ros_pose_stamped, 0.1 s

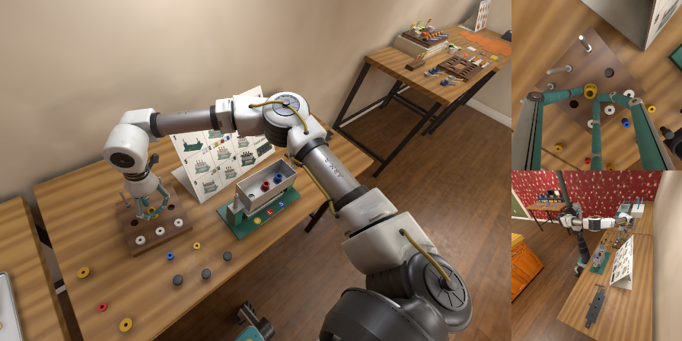R 580 29 933, 0 0 -100, -98 -18 0, 22, tips 0 -38 200, 6 3 200, -6 3 200. Base. Camera 159 73 1627, 41 -48 -78, -63 -77 13
pose: {position: {x: 0.5800, y: 0.0291, z: 0.9330}, orientation: {x: -0.769, y: 0.639, z: 0.001, w: 0.002}}
gripper: {position: 0.0216}
thumb: {thumb_x: 0.0000, thumb_y: -0.0382, thumb_z: 0.1996}
index: {index_x: 0.0059, index_y: 0.0033, index_z: 0.1996}
middle: {middle_x: -0.0062, middle_y: 0.0026, middle_z: 0.1995}
base: {forward: 0.0000, left: 0.0000, turn_left: 0.000}

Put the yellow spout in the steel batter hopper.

pose: {position: {x: 0.5829, y: 0.0294, z: 0.9193}, orientation: {x: -0.769, y: 0.639, z: 0.001, w: 0.002}}
gripper: {position: 0.0214}
thumb: {thumb_x: 0.0000, thumb_y: -0.0388, thumb_z: 0.1995}
index: {index_x: 0.0057, index_y: 0.0035, index_z: 0.1996}
middle: {middle_x: -0.0060, middle_y: 0.0027, middle_z: 0.1995}
base: {forward: -0.0001, left: 0.0000, turn_left: 0.000}
